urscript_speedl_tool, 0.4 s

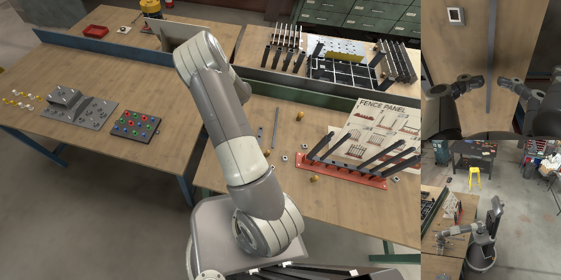R 105 846 595, -5 100 2, -96 -6 28, 24, tips 0 -25 157, 30 122 158, 0 22 160, -30 124 158. Base. Head -10 58. Camera 888, 0 85 53, 100 0 0

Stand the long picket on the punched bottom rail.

speedl(in_tool([-0.005, 0.000, -0.014, 0.00, -0.03, 0.46]), a=5)
rq_move(214)
set_thumb([0.000, 0.000, 0.000])
set_index([0.000, 0.002, 0.000])
set_middle([0.000, 0.000, 0.000])
set_ring([0.000, 0.003, -0.002])
set_base([0.000, 0.000, 0.000])
set_head([0.00, 0.00])
